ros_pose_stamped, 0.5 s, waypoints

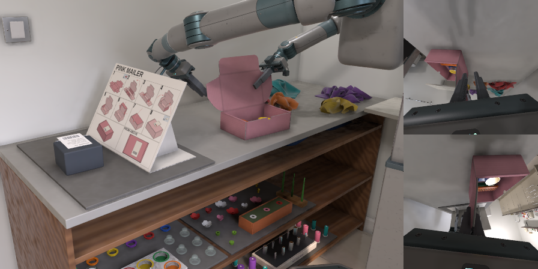R 568 -216 997, 13 85 -52, -92 29 25, 2. L 686 -3 985, -38 -62 -69, 92 -29 -25, 22. Base. Camera -246 1227 1381, 57 -74 -35, -79 -61 2
right_pose: {position: {x: 0.5680, y: -0.2157, z: 0.9969}, orientation: {x: -0.465, y: 0.736, z: 0.371, w: 0.323}}
right_gripper: {position: 0.0024}
left_pose: {position: {x: 0.6865, y: -0.0032, z: 0.9855}, orientation: {x: 0.711, y: 0.580, z: -0.374, w: 0.131}}
left_gripper: {position: 0.0215}
base: {forward: 0.0000, left: 0.0000, turn_left: 0.000}

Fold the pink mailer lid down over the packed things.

right_pose: {position: {x: 0.5680, y: -0.2150, z: 0.9966}, orientation: {x: -0.465, y: 0.736, z: 0.371, w: 0.323}}
right_gripper: {position: 0.0000}
left_pose: {position: {x: 0.6468, y: 0.0080, z: 0.9957}, orientation: {x: 0.712, y: 0.579, z: -0.375, w: 0.133}}
left_gripper: {position: 0.0405}
base: {forward: 0.0000, left: 0.0001, turn_left: 0.000}
